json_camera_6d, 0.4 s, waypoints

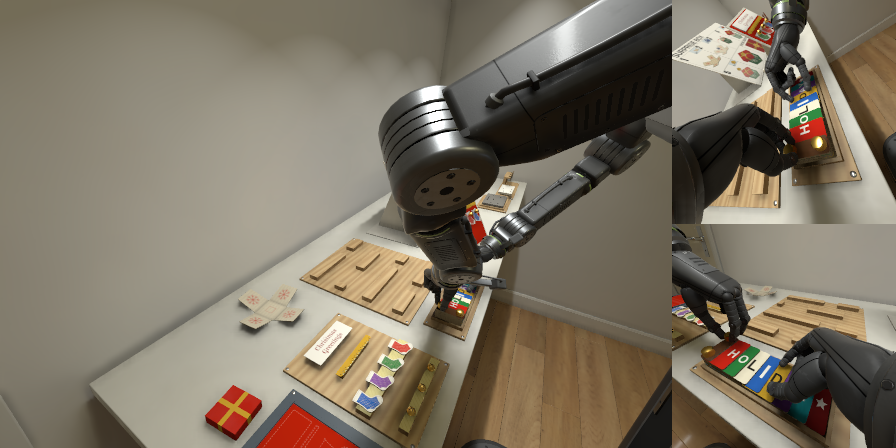R 312 155 781, -30 93 -21, -91 -21 35, 15, tips 14 20 105, 13 58 105, 5 36 62, -8 34 55, -17 33 50. L 236 176 699, -2 89 45, -18 44 -88, 7, tips 14 -27 104, 20 -48 105, 5 -47 105, -8 -33 51, -17 -33 46. Base. Camera 1296, 2 -91 -42
{"right": {"position": [0.312, 0.155, 0.781], "rotation": [-0.285, -0.293, -0.913, -0.912, -0.212, 0.352], "gripper": 0.015, "thumb": [0.014, 0.020, 0.105], "index": [0.013, 0.058, 0.105], "middle": [0.005, 0.036, 0.062], "ring": [-0.008, 0.034, 0.055], "little": [-0.017, 0.033, 0.050]}, "left": {"position": [0.236, 0.176, 0.699], "rotation": [0.983, 0.101, -0.155, -0.184, 0.442, -0.878], "gripper": 0.007, "thumb": [0.014, -0.027, 0.104], "index": [0.020, -0.048, 0.105], "middle": [0.005, -0.047, 0.105], "ring": [-0.008, -0.033, 0.051], "little": [-0.017, -0.033, 0.046]}, "base": [0.000, 0.000, 0.000]}

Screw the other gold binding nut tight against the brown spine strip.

{"right": {"position": [0.313, 0.159, 0.783], "rotation": [-0.284, -0.287, -0.915, -0.911, -0.216, 0.351], "gripper": 0.019, "thumb": [0.001, 0.016, 0.104], "index": [0.012, 0.059, 0.105], "middle": [0.005, 0.036, 0.063], "ring": [-0.008, 0.034, 0.056], "little": [-0.017, 0.033, 0.050]}, "left": {"position": [0.236, 0.174, 0.699], "rotation": [0.388, 0.399, -0.831, -0.922, 0.175, -0.346], "gripper": 0.000, "thumb": [0.014, -0.037, 0.100], "index": [0.019, -0.042, 0.103], "middle": [0.004, -0.040, 0.102], "ring": [-0.008, -0.033, 0.049], "little": [-0.017, -0.034, 0.044]}, "base": [0.000, 0.000, 0.000]}
